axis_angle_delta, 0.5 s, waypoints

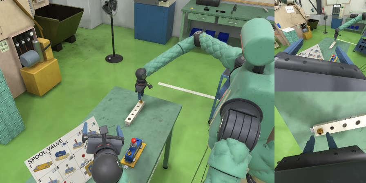R 727 -321 90, 0 0 -100, -2 100 0, 39. L 533 458 567, 59 -78 -19, -80 -54 -27, 110. Base. Camera 174 921 1169, 34 -72 -60, -90 -43 1

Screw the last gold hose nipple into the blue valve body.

right position: -0.2 0.0 -4.6; rotation: 0.50 -0.39 -0.78 0.7
left position: 0.0 0.0 0.0
base: 0.0 0.0 0.0
